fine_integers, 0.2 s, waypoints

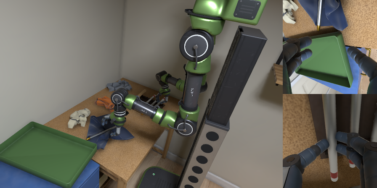R 272 -366 67, 15 -2 -99, 98 -15 15, 9, tips 0 -10 144, 12 17 146, -12 16 146. L 419 248 193, 48 -7 -88, -82 33 -47, 59, tips 0 39 145, 12 -38 147, -12 -38 147. Base. Camera 36 956 939, 25 -81 -52, -92 -37 13
27248,-36585,6661,23010,19663,1607,932,0,-961,14446,1151,1713,14617,-1152,1649,14649,41863,24764,19331,-15604,22423,-4780,5935,0,3877,14538,1151,-3775,14666,-1152,-3760,14655,0,0,0

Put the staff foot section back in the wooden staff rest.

27316,-37145,5010,23084,19704,1425,0,0,886,13488,1152,135,14017,-1151,-51,13949,41839,24786,19334,-15606,22422,-4787,5963,0,3881,14537,1151,-3838,14666,-1152,-3769,14657,18,-2,0
